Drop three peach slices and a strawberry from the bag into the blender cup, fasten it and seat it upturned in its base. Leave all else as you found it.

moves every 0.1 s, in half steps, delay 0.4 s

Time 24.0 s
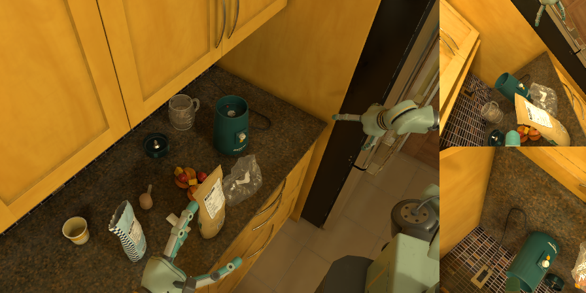C552 R619725453488578562433540437142t500418647i571541647m429541647e694679399 L495672329558507581579520442142t500582647i571459647m429459647e493723252

R435486479500462485500
R436490477496464491500
R440492476495466495500e469494531
R446492476495470497500
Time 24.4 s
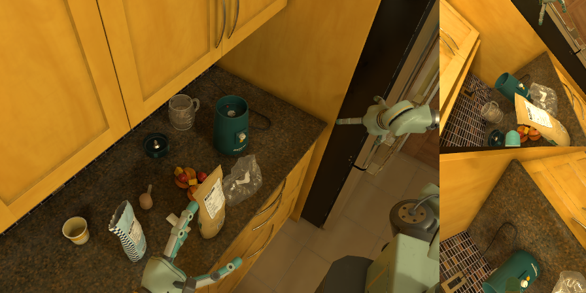C552 R620721453499576565456558431142t500418647i571541647m429541647e691674401 L495672329558507581579520442142t500582647i571459647m429459647e493723252

R454492478496474499500
R460494479496478499500
R467494483498482499500
R475494485498486499500
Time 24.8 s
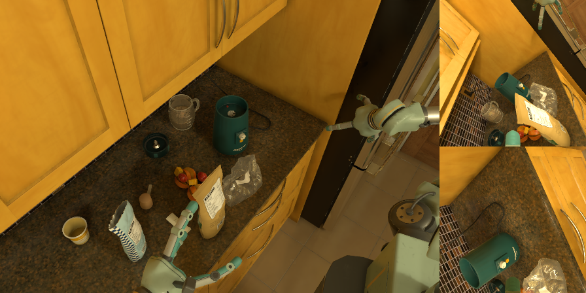C552 R610720450491577563476560424142t500418647i571541647m429541647e685673407 L495672329558507581579520442142t500582647i571459647m429459647e493723252

R482496489498488499500e487498511
R490496491
hold
hold
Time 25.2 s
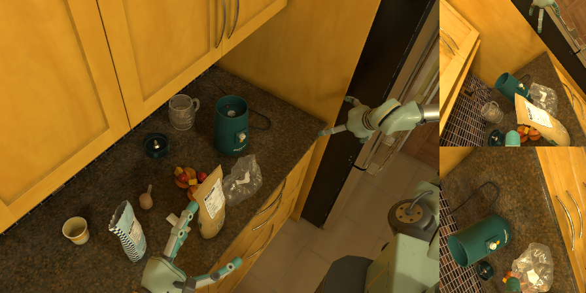C552 R602719447484578560486558420142t500418647i571541647m429541647e683673410 L495672329558507581579520442142t500582647i571459647m429459647e493723252

hold
hold
hold
R501496496
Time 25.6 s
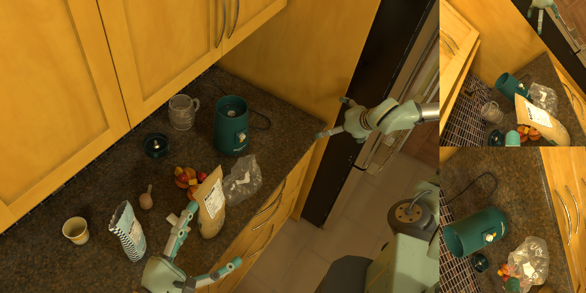C552 R600719446481579558491557419142t500418647i571541647m429541647e681672411 L495672329558507581579520442142t500582647i571459647m429459647e493723252

R503494495
hold
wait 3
B502498503
B508492513
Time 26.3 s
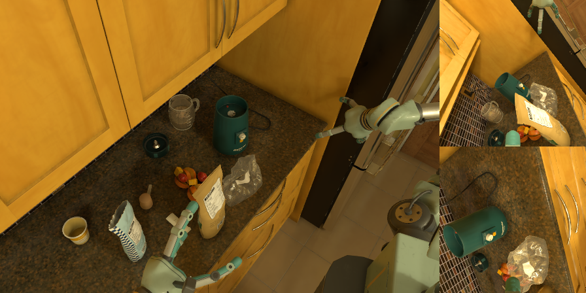C552 R600719445481579558491557419142t500418647i571541647m429541647e682672411 L495672329558507581579520442142t500582647i571459647m429459647e493723252

B518482528
B529472544
B537464556
B543459564
B546457568
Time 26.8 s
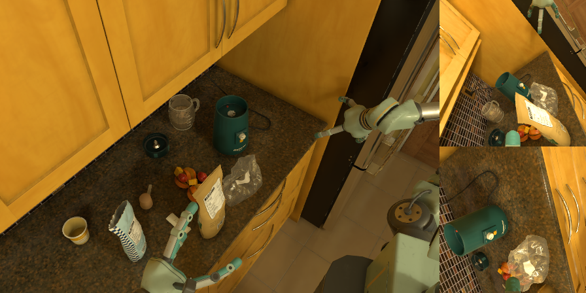C552 R598718446480579558492558419142t500418647i571541647m429541647e679672413 L494672328557507582580520443142t500582647i571459647m429459647e493723252

B547457569
B544460565
B538465557
B529472545
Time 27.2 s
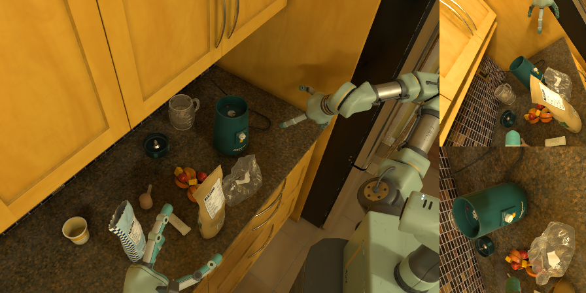C552 R566719461471579554504558418142t500418647i571541647m429541647e651672440 L481672328544507590587520456142t500582647i571459647m429459647e492723253

B519481531
B509491515
hold
hold
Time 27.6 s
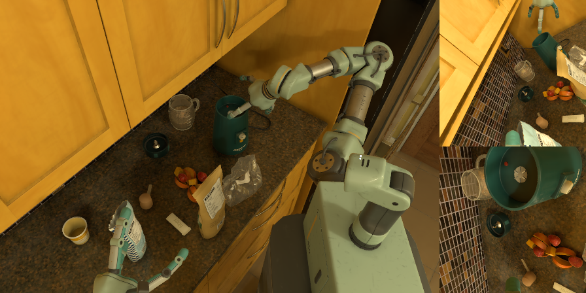C552 R522719472462579548520557420142t500418647i571541647m429541647e612672467 L464673326526507596594519473142t500582647i571459647m429459647e490723252

hold
hold
hold
hold
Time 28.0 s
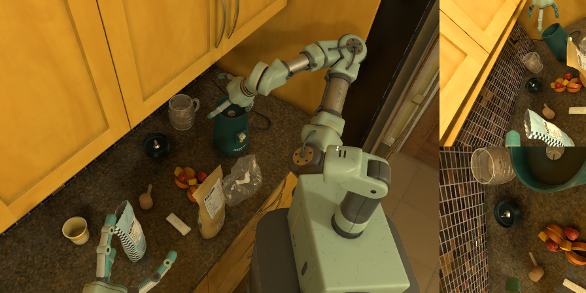C552 R510719473459579546524557422142t500418647i571541647m429541647e600672473 L461672324521507598596520478142t500582647i571459647m429459647e490724252

hold
hold
hold
hold
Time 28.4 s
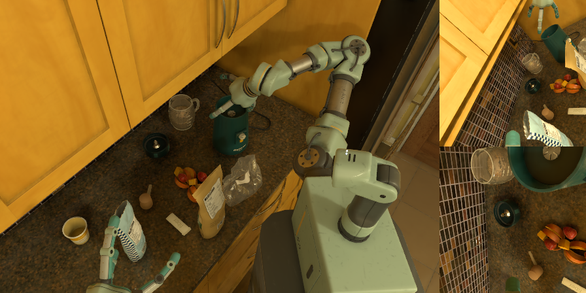C552 R511719472459579546524558422142t500418647i571541647m429541647e599672473 L461672323521507598596520478142t500582647i571459647m429459647e490723253

hold
hold
hold
hold
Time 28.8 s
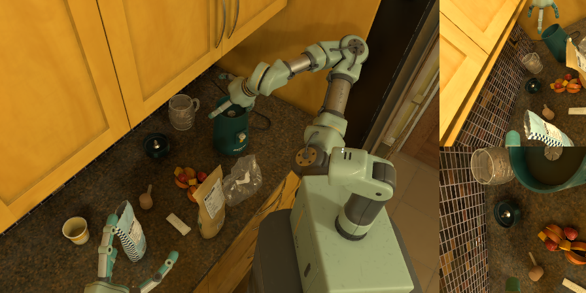C552 R511719472459579546524557422142t500418647i571541647m429541647e600672473 L461672324521507598596520478142t500582647i571459647m429459647e490723253

hold
hold
hold
hold
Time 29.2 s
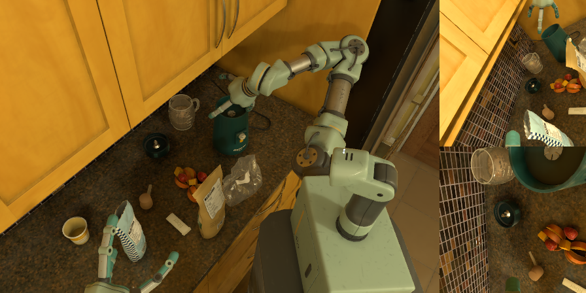C552 R510719473459579546524557422142t500418647i571541647m429541647e599672473 L461672324521507598596520478142t500582647i571459647m429459647e490723253

hold
hold
hold
hold
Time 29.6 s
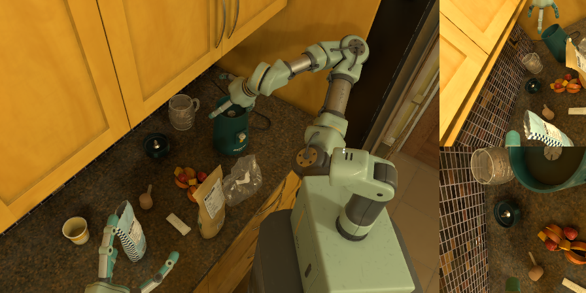C552 R511719472459579546524558422142t500418647i571541647m429541647e600672473 L461672323521507598596520478142t500582647i571459647m429459647e490723253

R498506493502486494500t500507500i494497500m506497500
R490516489503470488500t500512500i490494500m510494500
R481530487505452481500t500511500i490494500m510494500
R475538485506440477500t500509499i491495499m509495499
R470542482509432473500t500506500i491495500m509495500e468552527
